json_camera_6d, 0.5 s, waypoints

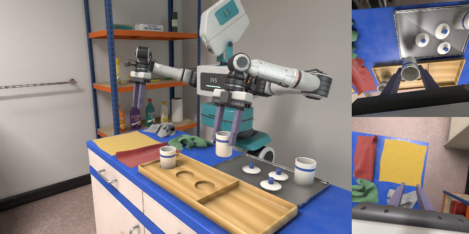R -193 -59 1286, -12 98 13, -60 -18 78, 40. L 161 77 860, -18 98 7, 67 17 -73, 57. Base. Camera 404, -1 -97 -24
{"right": {"position": [-0.193, -0.059, 1.286], "rotation": [-0.788, -0.014, -0.616, -0.604, -0.181, 0.776], "gripper": 0.040}, "left": {"position": [0.161, 0.077, 0.860], "rotation": [0.725, 0.082, 0.684, 0.666, 0.171, -0.726], "gripper": 0.057}, "base": [0.000, 0.000, 0.000]}

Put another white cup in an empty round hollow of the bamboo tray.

{"right": {"position": [-0.193, -0.059, 1.286], "rotation": [-0.788, -0.013, -0.616, -0.604, -0.179, 0.776], "gripper": 0.040}, "left": {"position": [0.045, 0.101, 0.827], "rotation": [0.724, 0.089, 0.684, 0.666, 0.170, -0.727], "gripper": 0.052}, "base": [0.000, 0.000, 0.000]}
